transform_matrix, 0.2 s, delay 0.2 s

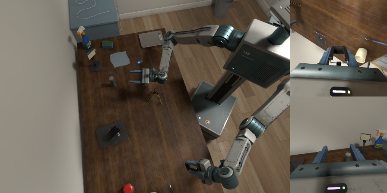R 490 -638 245, 52 -86 0, -85 -51 8, 65. L 794 -49 272, 11 -61 -79, 54 70 -47, 42. Camera 951 -227 1264, -35 -23 -91, -54 84 -1
right matrix: 0.069 -0.854 0.516 0.490 0.044 -0.515 -0.856 -0.638 0.997 0.082 0.002 0.245; gripper: 0.065
left matrix: -0.835 0.540 0.107 0.794 0.375 0.700 -0.608 -0.049 -0.403 -0.467 -0.787 0.272; gripper: 0.042

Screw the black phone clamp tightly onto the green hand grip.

right matrix: 0.027 -0.803 0.595 0.495 0.015 -0.595 -0.803 -0.723 1.000 0.031 -0.004 0.188
left matrix: -0.835 0.540 0.107 0.794 0.374 0.699 -0.610 -0.049 -0.404 -0.469 -0.785 0.272; gripper: 0.033
